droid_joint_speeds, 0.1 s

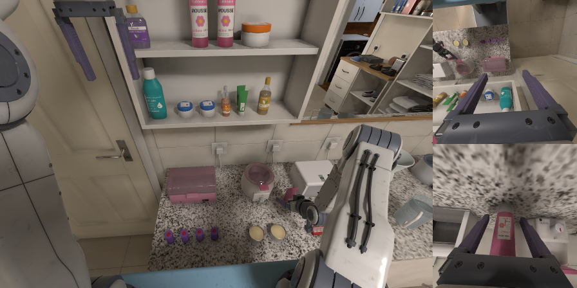R joints 39 71 120 -36 -54 -9, 686 -369 30, 71 3 -71, -4 100 0, 70. L joints 0 12 53 0 114 0, 636 185 643, 0 0 -100, 0 100 0, 80. Torso joints 881. Camera 245 -6 771, 76 -5 -65, -7 -100 0

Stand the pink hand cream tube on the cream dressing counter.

[0.19, -0.11, 0.22, -0.09, 0.11, -0.12, 0.12, -0.01, 0.01, -0.01, 0.00, 0.00, 0.01, 0.00, 0.000]
